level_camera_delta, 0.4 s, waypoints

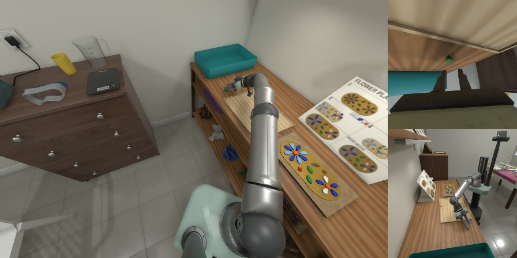R 242 594 783, -64 60 48, -60 -1 -80, 27. Base. Camera 640, 0 82 57, 100 0 0

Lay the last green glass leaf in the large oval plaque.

R503526504502502500500 B500500500
